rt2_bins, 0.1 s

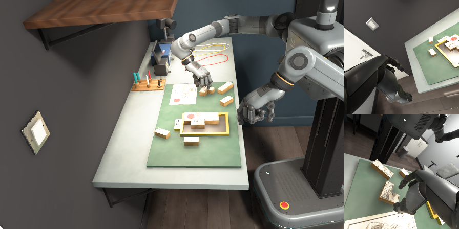R 496 -199 66, -1 0 -100, -68 73 1, 26, tips 17 17 124, 26 75 125, 6 44 75, -13 40 67. L 429 338 250, -1 0 -100, -100 0 1, 46, tips 17 -4 124, 27 -89 125, 6 -43 75, -13 -40 66. Camera 701 1010 827, -2 -80 -60, -99 12 -12

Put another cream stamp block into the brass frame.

0 127 128 126 128 128 128 185 128 128 128 128 128 128 128 128 128 128 128 128 128 128 128 128 128 128 133 128 128 128 128 128 128 128 128 128 128 128 128
